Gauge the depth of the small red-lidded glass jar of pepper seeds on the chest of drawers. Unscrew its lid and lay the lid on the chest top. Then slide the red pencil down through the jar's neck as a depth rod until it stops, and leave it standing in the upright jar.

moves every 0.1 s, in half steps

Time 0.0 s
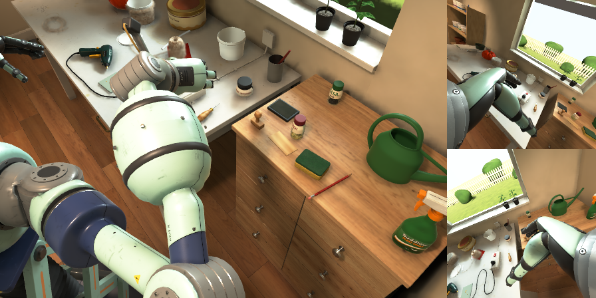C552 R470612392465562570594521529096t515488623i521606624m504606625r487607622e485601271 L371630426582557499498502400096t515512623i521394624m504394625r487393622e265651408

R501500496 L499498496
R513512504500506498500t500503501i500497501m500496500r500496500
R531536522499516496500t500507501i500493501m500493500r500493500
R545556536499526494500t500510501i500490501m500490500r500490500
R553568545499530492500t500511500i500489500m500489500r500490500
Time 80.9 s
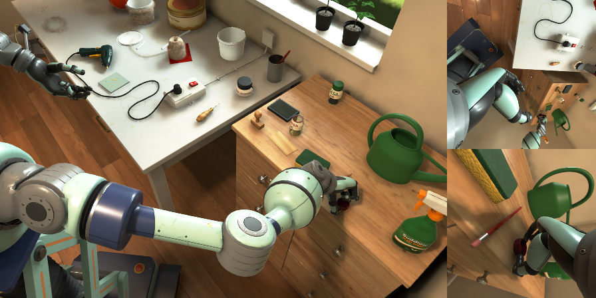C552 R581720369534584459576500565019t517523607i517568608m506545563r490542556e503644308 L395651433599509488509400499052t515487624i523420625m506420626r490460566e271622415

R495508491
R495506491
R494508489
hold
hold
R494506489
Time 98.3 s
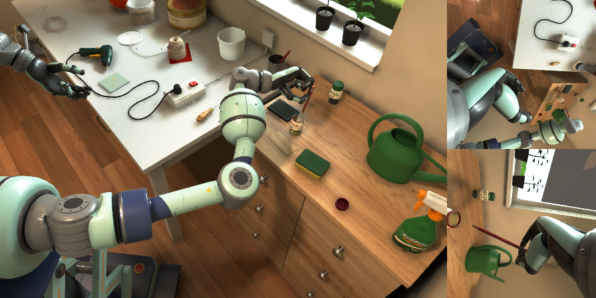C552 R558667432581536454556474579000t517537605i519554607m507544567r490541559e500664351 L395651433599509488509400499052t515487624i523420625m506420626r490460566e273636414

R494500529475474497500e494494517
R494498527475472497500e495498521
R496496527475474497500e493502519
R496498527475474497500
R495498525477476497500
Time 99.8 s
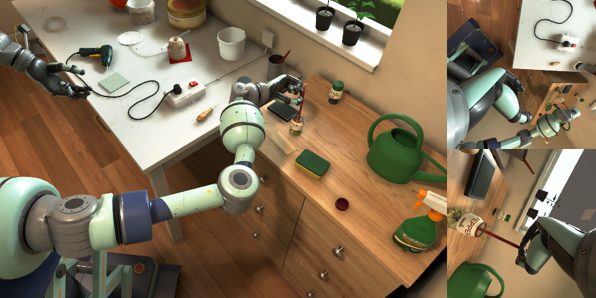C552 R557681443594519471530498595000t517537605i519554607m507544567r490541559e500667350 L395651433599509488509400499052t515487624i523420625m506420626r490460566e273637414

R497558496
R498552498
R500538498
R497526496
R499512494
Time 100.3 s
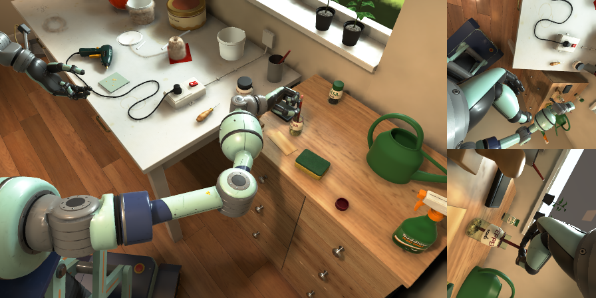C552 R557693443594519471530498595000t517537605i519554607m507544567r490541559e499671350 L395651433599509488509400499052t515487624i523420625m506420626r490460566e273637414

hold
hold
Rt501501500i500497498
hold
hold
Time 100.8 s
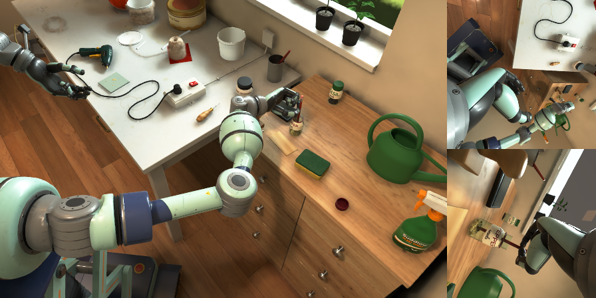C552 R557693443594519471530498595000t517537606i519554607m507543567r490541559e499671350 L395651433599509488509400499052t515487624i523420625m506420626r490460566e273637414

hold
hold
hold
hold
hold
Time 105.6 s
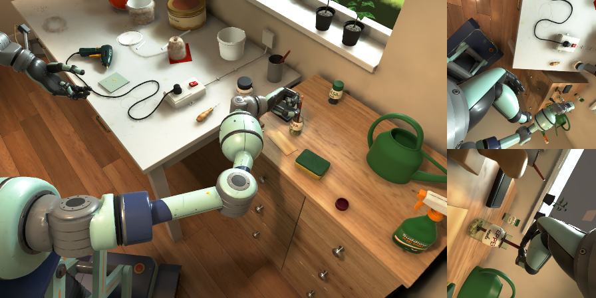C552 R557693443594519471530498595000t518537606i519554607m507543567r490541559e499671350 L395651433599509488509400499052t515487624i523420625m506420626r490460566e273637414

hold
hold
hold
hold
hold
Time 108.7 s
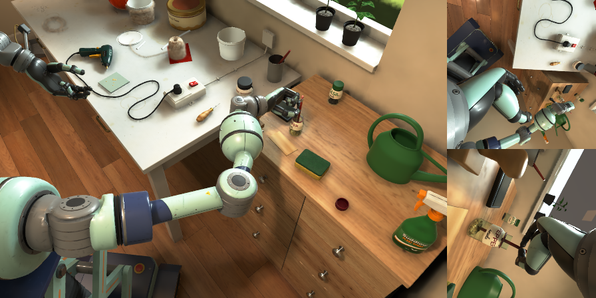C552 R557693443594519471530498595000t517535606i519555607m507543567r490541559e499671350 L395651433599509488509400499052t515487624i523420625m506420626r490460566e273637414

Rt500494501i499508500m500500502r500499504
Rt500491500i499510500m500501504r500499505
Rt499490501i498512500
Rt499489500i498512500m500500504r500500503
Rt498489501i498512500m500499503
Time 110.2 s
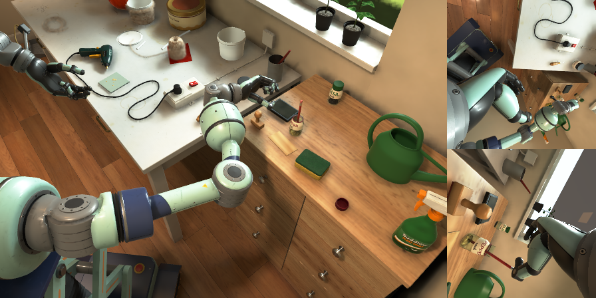C552 R535684450594519471530498596029t516516607i516577607m507543574r490540566e497670356 L395651433599509488509400499052t515487624i523420625m506420626r490460566e273637414

R438460517
R459472510
R482486502
hold
hold
hold
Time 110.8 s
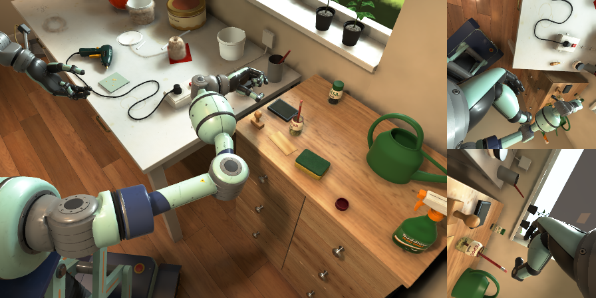C552 R528679452594519471530498595029t516516607i516577607m507543574r490540566e495670361 L395651433599509488509400499052t515487624i523420625m506420626r490460566e273637414

hold
hold
R499498496
hold
hold
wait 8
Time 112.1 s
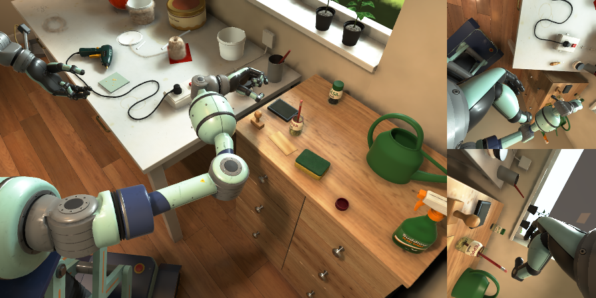C552 R528679452594519471530498595029t516516607i516577607m507543574r490540566e495670361 L395651433599509488509400499052t515487624i523420625m506420626r490460566e273637414

hold
hold
hold
hold
hold
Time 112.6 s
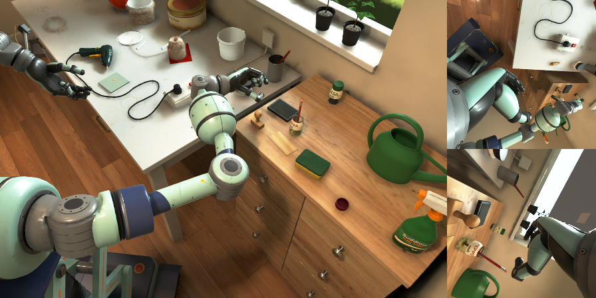C552 R528679452594519471530498595029t516516607i516577607m507543574r490540566e495670361 L395651433599509488509400499052t515487624i523420625m506420626r490460566e273637414

hold
hold
hold
hold
hold
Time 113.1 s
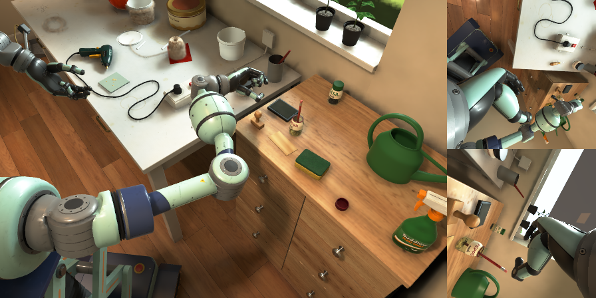C552 R528679452594519471530498595029t516516607i516577607m507543574r490540566e495670361 L395651433599509488509400499052t515487624i523420625m506420626r490460566e273637414

hold
hold
hold
hold
hold
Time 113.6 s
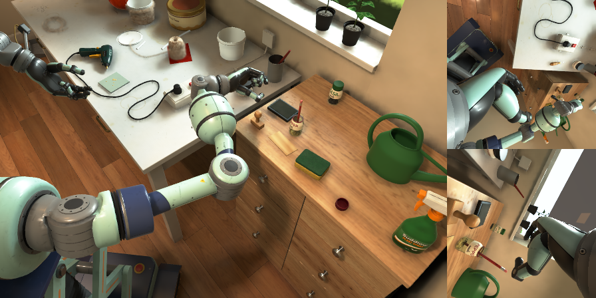C552 R528679452594519471530498595029t516516607i516577607m507543574r490540566e495670361 L395651433599509488509400499052t515487624i523420625m506420626r490460566e273637414

done
